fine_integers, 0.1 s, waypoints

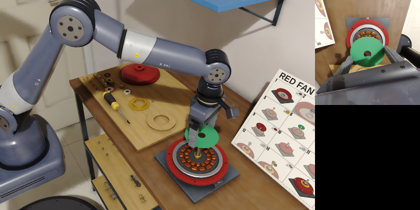R 508 -341 153, 0 1 -100, -96 -29 0, 96. Base. Camera 52 -738 715, 46 63 -62, 82 -57 3
50806,-34121,15297,-25125,18729,92,9605,0,0,0

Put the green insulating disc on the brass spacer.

50806,-34121,14897,-25120,18792,6,9360,-32,-27,-3
